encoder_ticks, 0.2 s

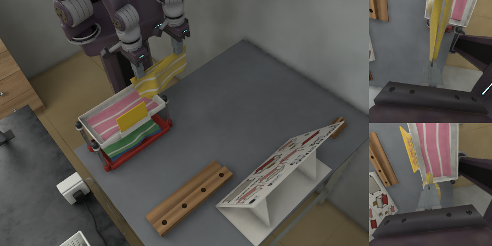R joints -18 8 16 128 -1 28 -79, 324 -104 340, 1 0 -100, -99 -13 -1, 2. L joints -26 -2 32 120 2 31 123, 303 66 341, 0 -2 -100, -99 -14 0, 3. Torso joints 855. Base. Camera 1125 -355 1122, -54 27 -80, 53 84 -8
1842,2137,2234,3502,2039,2363,1150,2,1750,2021,2408,3411,2068,2395,3443,3,855,0,0,2048

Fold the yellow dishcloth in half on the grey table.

1752,2161,2231,3470,2049,2375,1232,2,1840,1994,2415,3446,2052,2386,3367,5,855,0,0,2048
